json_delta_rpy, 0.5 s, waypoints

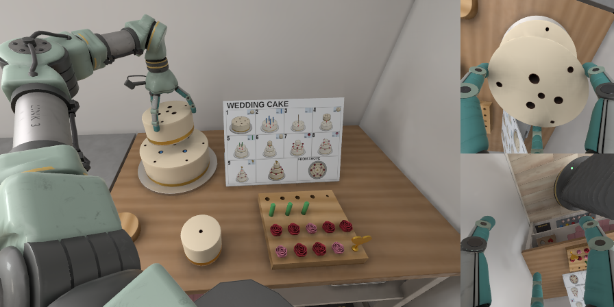R 386 -350 358, 0 0 -100, 0 100 0, 142, tips 0 -82 147, 71 41 147, -71 41 147. L 427 640 237, 2 2 -100, 2 100 2, 142, tips 0 83 144, 71 -42 144, -72 -42 143. Base. Head 42 40. Camera 89 60 606, 57 51 -65, 67 -74 0

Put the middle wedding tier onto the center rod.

{"right": {"position": {"x": -0.7, "y": -0.6, "z": 0.0}, "rotation": {"roll": 0.1, "pitch": -0.1, "yaw": 0.0}}, "left": {"position": {"x": -1.1, "y": -1.5, "z": -46.2}, "rotation": {"roll": -0.1, "pitch": 0.0, "yaw": 0.0}, "grip": 0.96, "thumb": {"thumb_x": 0.0, "thumb_y": -13.0, "thumb_z": 3.4}, "index": {"index_x": -31.6, "index_y": 13.6, "index_z": 6.0}, "middle": {"middle_x": 28.9, "middle_y": 11.9, "middle_z": 5.9}}, "head": {"pan": -0.2, "tilt": 0.1}}
